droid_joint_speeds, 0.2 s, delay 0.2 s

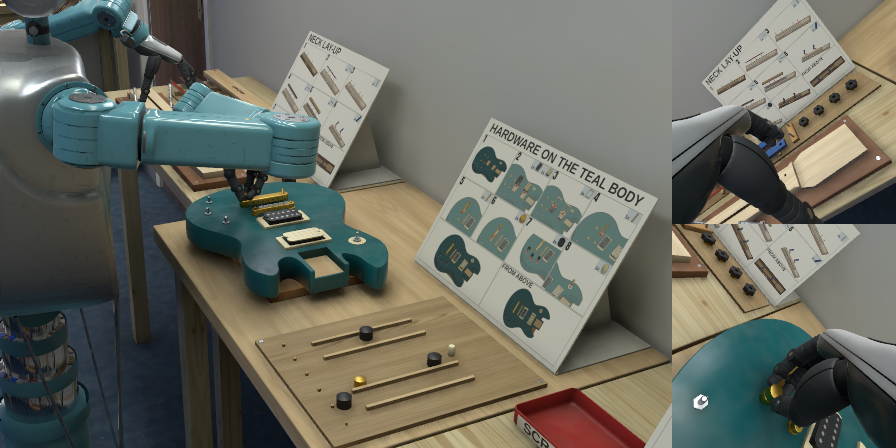R joints 91 28 -93 130 45 -92 95, 419 -51 943, -1 0 -100, 99 12 -1, 4, tips 10 38 123, 26 58 125, 6 54 124. L joints 52 77 -25 137 68 -87 51, 420 318 1048, 0 0 -100, -100 0 0, 96, tips 15 12 123, 21 -106 124, 4 -106 125. Torso joints 285. Base. Camera -293 -1509 1612, 49 77 -41, 85 -53 1

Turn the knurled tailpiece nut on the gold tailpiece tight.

[0.19, -0.27, -0.19, -0.19, 0.29, -0.22, 0.71, 1.00, 0.000, 0.000, 0.000, 0.000, 0.000, 0.000, 0.000, 0.000, 0.000, -0.02, 0.01, -0.01, 0.01, -0.02, 0.02, 0.01, 0.00, 0.000, 0.000, 0.000, 0.000, 0.000, 0.000, 0.000, 0.000, 0.000, 0.007, 0.000, 0.000, 0.00]
